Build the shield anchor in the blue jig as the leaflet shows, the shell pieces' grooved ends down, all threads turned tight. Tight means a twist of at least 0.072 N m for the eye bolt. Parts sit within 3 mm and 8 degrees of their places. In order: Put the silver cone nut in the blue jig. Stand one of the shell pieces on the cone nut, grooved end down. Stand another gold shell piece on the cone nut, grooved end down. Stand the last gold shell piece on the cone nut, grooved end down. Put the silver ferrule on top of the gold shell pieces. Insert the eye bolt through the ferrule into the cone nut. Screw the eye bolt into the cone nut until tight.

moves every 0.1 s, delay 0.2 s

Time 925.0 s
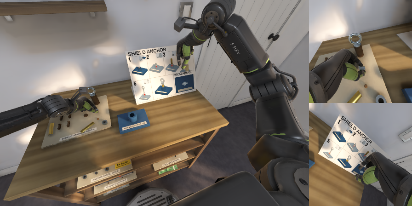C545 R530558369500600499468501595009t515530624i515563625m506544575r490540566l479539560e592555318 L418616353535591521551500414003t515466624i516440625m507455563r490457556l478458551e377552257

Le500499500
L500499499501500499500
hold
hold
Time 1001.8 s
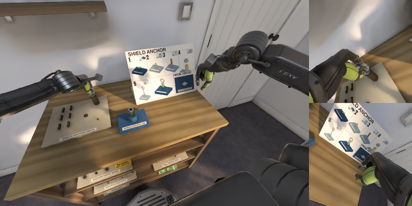C545 R552576354500600500468500595009t515530624i515563625m507544574r490540566l479539560e620545286 L411596371489596527535529411009t515467625i524442626m506442626r490460566l479461560e386549270

Lt500495500
Lt500495500i499501500m500500499
L500498498i499502499m500501499
L500491498t500496499i499504499m500503499r500500499l500500499
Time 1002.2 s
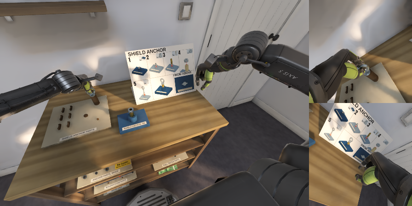C545 R552576354500600500468500595009t515530624i515563625m507544574r490540566l479539560e620545286 L411595371489596527535529411000t516460625i525447626m506447626r490460566l479461560e386549270

L500481498t500493497i499507498m500506498r500500497l500500497
L500472498t500492496l501500497e500485498
L500468498t501490496i498507498m499506498r500500497e502482500
L499466498r500500497l501499497
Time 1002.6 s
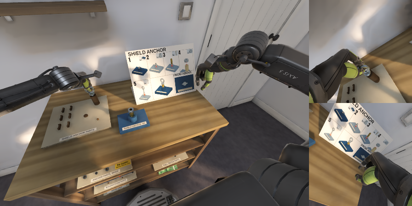C545 R552576354500600500468500595009t515530624i515563625m507544574r490540566l479539560e620545285 L411589371489596527535529411000t515459624i524449626m507448625r490460564l479461557e386545269

L502468497
L515477487500502500500m500504498r500500497
L531486476500505500500r500500497l500500498
L541489470500506500500e499490496
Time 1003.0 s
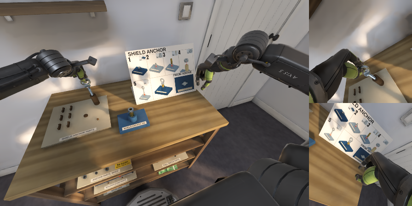C545 R552576354500600500468500595009t515530624i515563625m507544574r490540566l479539560e620545286 L414577369489596527534529411000t514459624i524449626m506450625r490460561l479460555e386539268

L547490470500507500500e503488500
L550490472499507500500m500504498r500499498l500499498
L551490474499507500500
L552490476500507500500
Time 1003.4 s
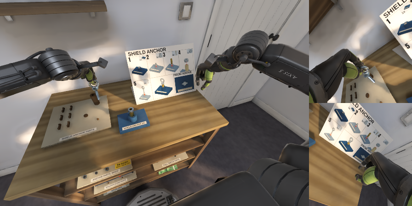C545 R552576354500600500468500595009t515530624i515563625m507544574r490540566l479539560e620545286 L434572357492596528525529408000t514459624i524449626m506450625r490460558l479460553e387535268

L551491476500507499500t503491497m499504498r499499499l500499499
L547492478500506499500e519489514
L543494480500506500500e520489514
L535497483500505500500r500498499e517493512
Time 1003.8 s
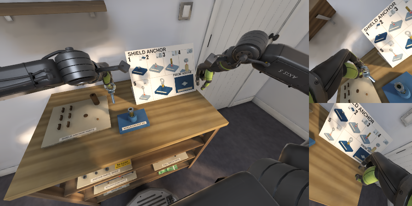C545 R552576354500600500468500595009t515530624i515563625m507544574r490540566l479539560e620545286 L454569348495596529516529406000t515459624i524449626m506450625r490459557l478459551e392532273

L527500487500503500500e515497511
L517502492500502500500e509499507
L509502495500502499500
L503501497
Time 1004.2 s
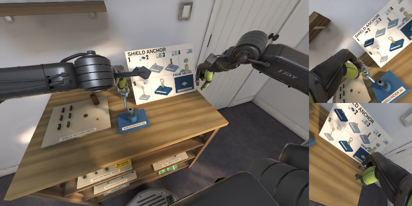C545 R552576354500600500468500595009t515530624i515563625m507544574r490540566l479539560e619545286 L469569342496596529510530405000t515459624i524449626m506450625r490457556l478458551e400529278

L501499497
L500499498
hold
hold
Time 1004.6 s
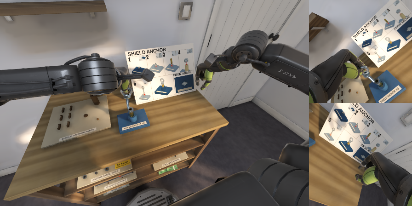C545 R552576354500600500468500595009t515530624i515563625m507544574r490540566l479539560e620545286 L470570341497596529509530405000t515459624i524449626m506450625r490457556l478458551e400529279

L501500500
L504502501
L504502501
L503502500
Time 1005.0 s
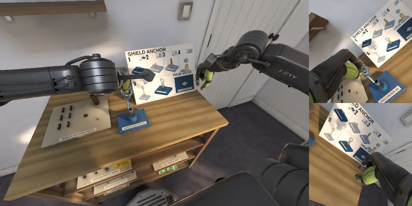C545 R552576354500600500468500595009t515530624i515563625m507544574r490540566l479539560e619545286 L471570341497596529509529405000t515459624i524449626m506450625r490457556l478458551e401530279

hold
hold
L499499498
hold
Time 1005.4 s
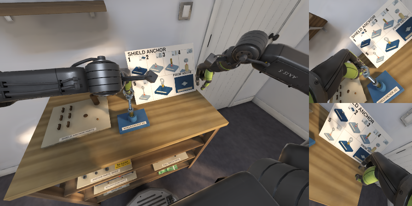C545 R552576354500600500468500595009t515530624i515563625m507544574r490540566l479539560e619545286 L472571342497596529509529405000t515459624i524449626m506450625r490457556l478458551e402530280

L500501499t503491497i498507497
L500502499
L500503499
L499503499
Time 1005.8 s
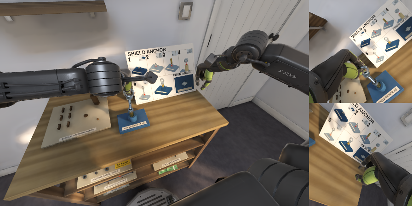C545 R552576354500600500468500595009t515530624i515563625m507544574r490540566l479539560e619545286 L472572342497596529509529405000t515459624i524450625m506450625r490457556l478458551e402531281

L499502498
hold
hold
hold
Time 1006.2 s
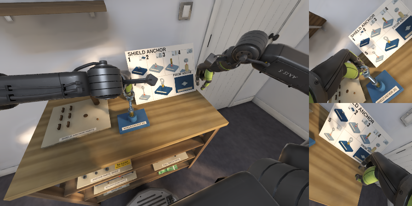C545 R552576354500600500468500595009t515530624i515563625m507544574r490540566l479539560e619545286 L472574342497596529509529405000t515459624i524450625m506450625r490457556l478458551e402532281

hold
L496503496504500498500
L493509493507500496500
L494516492506500496500
L497520495504500498500e495513500
L499520498e499511502
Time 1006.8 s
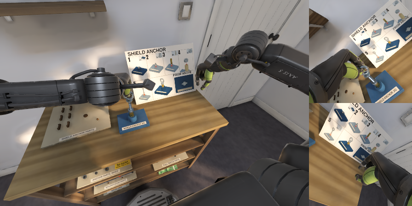C545 R552576354500600500468500595009t515530624i515563625m507544574r490540566l479539560e619545286 L471576341500594534510534407000t515459624i524450625m506450625r490457556l478458551e399534279

L500517499e501510503
L502510502e504506504
L503503505
L505500502
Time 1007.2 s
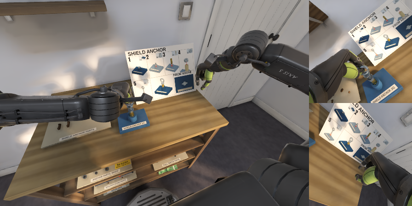C545 R552576354500600500468500595009t515530624i515563625m507544574r490540566l479539560e620545286 L471585340502593537511537408000t515459624i524450625m506451625r490457556l478458551e398540280

L507499496
L505499490
L500499488
L494499489
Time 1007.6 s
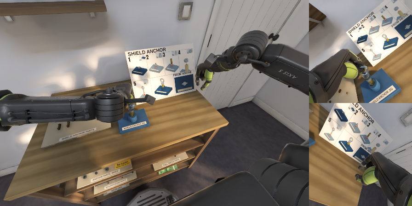C545 R552576354500600500468500595009t515530624i515563625m507544574r490540566l479539560e620545286 L473586341502593537511537408000t515459624i524450625m506451625r490457556l478458551e401541282

L490499491
L488499496
L488499501
L490499505
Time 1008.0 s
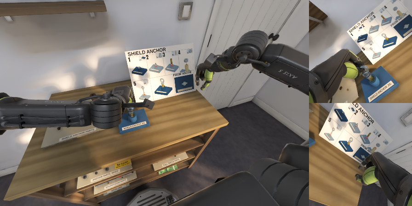C545 R552576354500600500468500595009t515530624i515563625m507544574r490540566l479539560e619545286 L471586337502593537511537408000t515459624i524450625m506451625r490457556l478458551e398541280

L493499509t500491497e497499498
L500499509m500504498e504499503
L505499507e506497505
L507499500t501491497m500503498
